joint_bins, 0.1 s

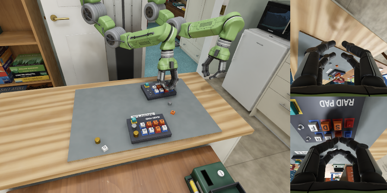R joints -47 12 29 71 128 119 87, 482 162 66, 32 5 -95, -12 99 1, 1, tips 18 -7 146, 18 10 146, -18 6 145, -18 -5 145. L joints 34 -11 72 52 136 146 -55, 469 388 111, 13 -20 -97, 84 54 0, 14, tips 18 15 147, 18 -15 147, -18 -15 147, -18 15 147. Torso joints 745. Base. Camera 1118 -107 546, -76 18 -63, 20 98 4

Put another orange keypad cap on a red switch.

128 128 128 128 128 128 128 27 128 126 128 128 131 128 128 130 128 128 126 128 128 128 128 128 128 128 128 29 128 128 128 128 128 128 128 128 128 128 128 128 128 128 128 128
